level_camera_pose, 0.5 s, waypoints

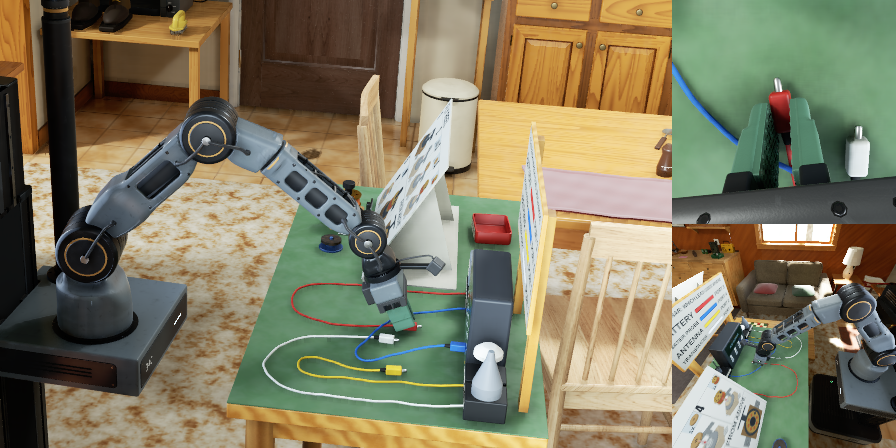R 180 1033 1823, 42 91 -2, -6 0 -100, 13. Base. Camera 1056, 2 42 91, 100 -5 0
R545758706542591498494500400013 B500500500

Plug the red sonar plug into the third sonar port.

R556750689542591495488500401000
